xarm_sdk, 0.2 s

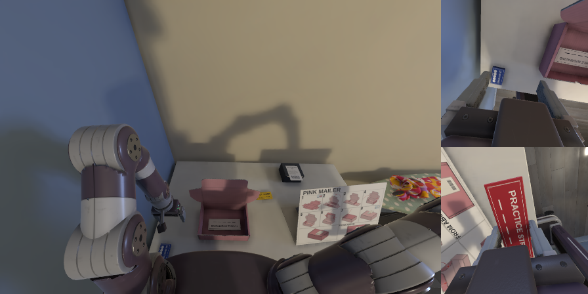R 180 -573 892, 0 -2 -100, -100 9 0, 54. L 293 218 971, 0 0 -100, 0 -100 0, 94. Base. Camera 24 0 1656, 73 1 -69, 2 -100 0
right.set_servo_cartesian([180.2, -572.5, 892.1, -179.8, -0.9, -95.2])
right.set_gripper_position(485)
left.set_servo_cartesian([293.4, 218.3, 971.2, -179.9, -0.2, 0.1])
left.set_gripper_position(846)
base.move(0.0, 0.0, 0.0)

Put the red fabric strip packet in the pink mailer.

right.set_servo_cartesian([180.0, -572.6, 895.6, -179.9, -0.5, -95.3])
right.set_gripper_position(432)
left.set_servo_cartesian([293.5, 218.0, 971.3, -179.9, -0.2, 0.1])
